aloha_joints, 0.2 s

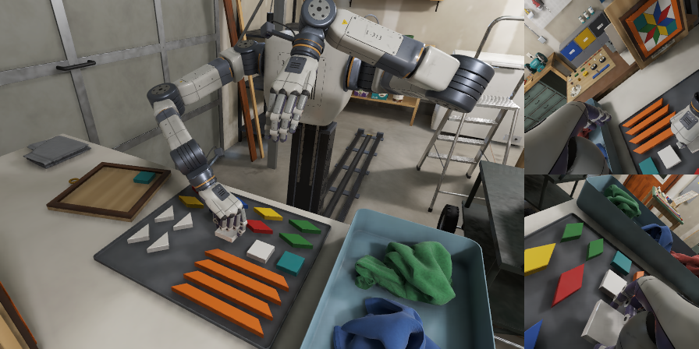R joints 70 26 -84 80 97 -54 -43, 560 -6 48, 0 1 -100, 4 100 1, 32, tips 15 14 124, 15 78 125, 6 44 68, -10 40 60, -21 40 55. L joints 101 38 -73 112 72 -98 70, 526 113 359, 0 0 -100, -100 0 0, 96, tips 15 12 123, 21 -106 124, 4 -106 125, -13 -107 122, -28 -104 102. Torso joints 686. Base. Camera 1102 347 608, -77 -37 -52, -45 89 3
[1.771, 0.666, -1.274, 1.961, 1.253, -1.708, 1.221, 1.00, 0.015, 0.012, 0.123, 0.021, -0.106, 0.124, 0.004, -0.106, 0.125, -0.013, -0.107, 0.122, -0.028, -0.104, 0.102, 1.225, 0.457, -1.469, 1.394, 1.702, -0.943, -0.754, 0.34, 0.015, 0.014, 0.124, 0.015, 0.078, 0.125, 0.006, 0.044, 0.068, -0.010, 0.040, 0.060, -0.021, 0.040, 0.055, 0.686, 0.000, 0.000, 0.000]

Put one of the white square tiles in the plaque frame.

[1.773, 0.663, -1.273, 1.959, 1.255, -1.711, 1.221, 1.00, 0.015, 0.012, 0.123, 0.021, -0.106, 0.124, 0.004, -0.106, 0.125, -0.013, -0.107, 0.122, -0.028, -0.104, 0.102, 1.254, 0.601, -1.490, 1.520, 1.694, -0.906, -0.659, 0.18, 0.015, 0.028, 0.122, 0.016, 0.065, 0.123, 0.006, 0.044, 0.065, -0.010, 0.040, 0.058, -0.021, 0.040, 0.054, 0.685, 0.000, 0.000, 0.000]
